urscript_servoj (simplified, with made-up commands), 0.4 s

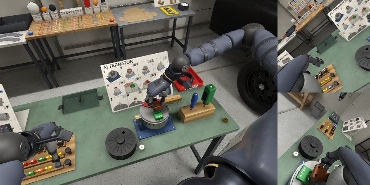R joints 91 39 -103 112 83 -41 5, 465 -25 220, 0 1 -100, 33 94 1, 28, tips 15 23 124, 24 66 125, 7 66 126, -10 42 56, -22 42 51. L joints 73 92 -66 116 91 -59 5, 460 400 322, 0 0 -100, -94 34 0, 96, tips 15 12 123, 24 -106 124, 6 -106 125, -10 -40 66, -22 -39 59. Torso joints 838. Base. Camera 101 313 804, 58 -39 -71, -59 -81 -4
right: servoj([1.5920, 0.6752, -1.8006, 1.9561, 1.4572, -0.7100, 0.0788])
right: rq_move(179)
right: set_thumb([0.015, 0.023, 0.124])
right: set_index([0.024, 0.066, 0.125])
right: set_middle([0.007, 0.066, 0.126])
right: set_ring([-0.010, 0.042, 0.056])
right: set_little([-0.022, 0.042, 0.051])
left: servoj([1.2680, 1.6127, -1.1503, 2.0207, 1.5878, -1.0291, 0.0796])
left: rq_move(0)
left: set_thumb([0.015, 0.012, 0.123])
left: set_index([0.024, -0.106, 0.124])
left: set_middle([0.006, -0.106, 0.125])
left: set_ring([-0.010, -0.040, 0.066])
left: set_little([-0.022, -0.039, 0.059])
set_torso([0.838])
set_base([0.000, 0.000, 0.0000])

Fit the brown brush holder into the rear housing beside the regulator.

right: servoj([1.5846, 0.6761, -1.8028, 1.9550, 1.4498, -0.7051, 0.0787])
right: rq_move(218)
right: set_thumb([0.017, 0.045, 0.119])
right: set_index([0.023, 0.055, 0.122])
right: set_middle([0.006, 0.055, 0.121])
right: set_ring([-0.010, 0.042, 0.057])
right: set_little([-0.021, 0.041, 0.052])
left: servoj([1.2678, 1.6115, -1.1503, 2.0202, 1.5870, -1.0296, 0.0803])
left: set_thumb([0.016, 0.011, 0.123])
left: set_middle([0.006, -0.107, 0.125])
left: set_ring([-0.010, -0.040, 0.065])
left: set_little([-0.021, -0.039, 0.059])
set_base([0.000, 0.000, -0.0001])
